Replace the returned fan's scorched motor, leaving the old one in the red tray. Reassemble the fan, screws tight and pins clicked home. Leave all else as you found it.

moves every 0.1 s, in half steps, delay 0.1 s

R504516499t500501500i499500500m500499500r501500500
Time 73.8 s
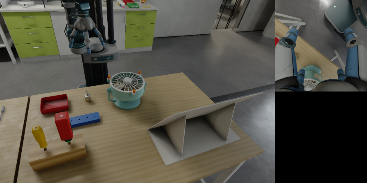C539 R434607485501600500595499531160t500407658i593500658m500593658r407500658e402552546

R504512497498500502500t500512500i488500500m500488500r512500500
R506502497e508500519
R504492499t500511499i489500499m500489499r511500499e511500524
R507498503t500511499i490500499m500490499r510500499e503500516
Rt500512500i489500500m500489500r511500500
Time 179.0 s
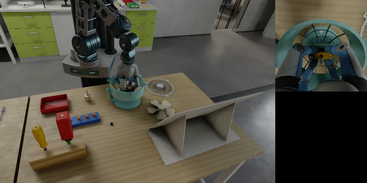C539 R497641429500600500591500459034t500473658i527500658m500526658r473500658e449530457

Rt500508496i488500494m500487494
Rt500507497
R500494502
R500490500
R500492500
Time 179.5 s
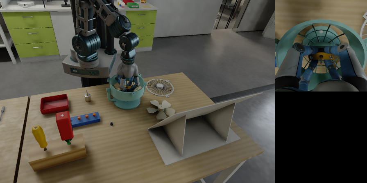C539 R497640430500600500591500459031t500474657i526500657m500525657r474500657e448530457

hold
hold
R500478500
R500454500
R500440500
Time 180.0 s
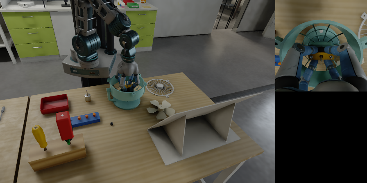C539 R497637429500600500591500459031t500474657i526500657m500525657r474500657e447529458

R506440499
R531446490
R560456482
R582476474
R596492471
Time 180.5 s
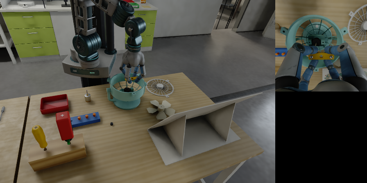C539 R505623427500600500591500459031t500474657i526500657m500525657r474500657e445529460

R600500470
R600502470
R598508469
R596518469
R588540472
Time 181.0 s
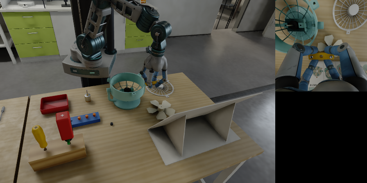C539 R531623419499600501591501460031t500475657i526500657m500525657r475500656e469535452

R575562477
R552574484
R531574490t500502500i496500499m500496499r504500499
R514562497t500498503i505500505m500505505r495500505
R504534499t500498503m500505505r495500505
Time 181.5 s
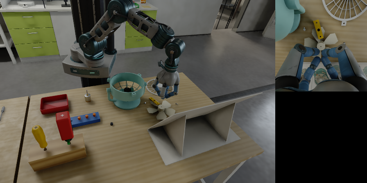C539 R546640414499600500591501460013t500481655i515500653m500514653r485500653e487547446

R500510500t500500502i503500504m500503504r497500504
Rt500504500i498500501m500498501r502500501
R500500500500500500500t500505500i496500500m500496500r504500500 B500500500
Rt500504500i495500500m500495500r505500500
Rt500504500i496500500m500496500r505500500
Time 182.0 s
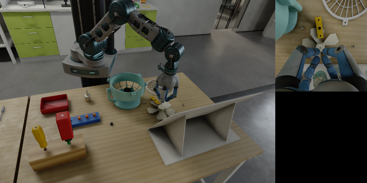C539 R547643414500600500591500459013t500483657i518500657m500515657r483500657e488548445

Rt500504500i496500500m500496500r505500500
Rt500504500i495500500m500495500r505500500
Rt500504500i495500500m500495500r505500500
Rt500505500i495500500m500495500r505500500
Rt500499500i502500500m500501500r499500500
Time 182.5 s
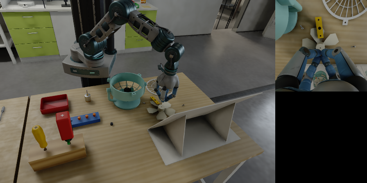C539 R546643414500600500591500459003t500489658i512500658m500511659r488500659e488548445

R498506500t500485500i515500499m500516499r485500499
R498514498t500481500i520500499m500521499r480500499
R498520498500498500500t500483499m500518499r483500499
R499520496
R498520498
R498518498500498498500t500499500
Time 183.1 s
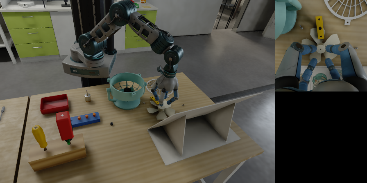C539 R546646414500600500592500460043t500469657i532500658m500531658r469500658e489550444

R498512498
R500506498500500500500
R500512500
R500522500
R498528500
